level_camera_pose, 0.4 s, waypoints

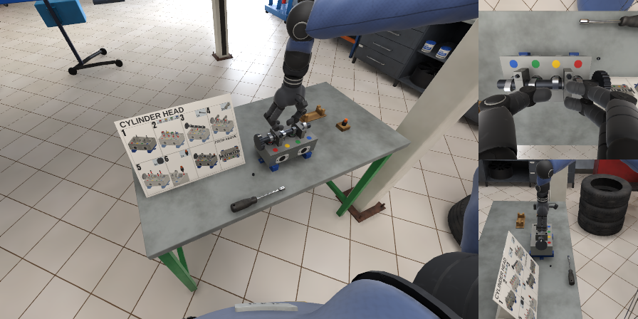R 171 540 639, 0 100 0, -93 0 -37, 21, tips 0 -23 158, 15 21 160, -15 21 160. Base. Head -12 49. Camera 1540, 0 76 65, 100 0 0
R543635410500600500407500463021t500500500i500500500m500500500 B500500500 E500500

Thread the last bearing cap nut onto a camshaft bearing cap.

R529634398500600500449500414022
